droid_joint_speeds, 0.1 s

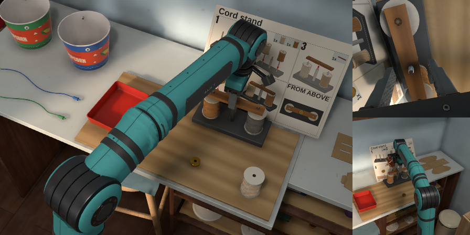R joints -6 11 82 0 86 -105, 773 71 139, 0 0 -100, -94 -35 0, 52. Camera 73 -390 1123, 42 43 -80, 72 -70 1

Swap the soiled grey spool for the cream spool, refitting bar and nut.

[0.00, 0.00, 0.04, 0.00, -0.04, 0.00, 0.53]
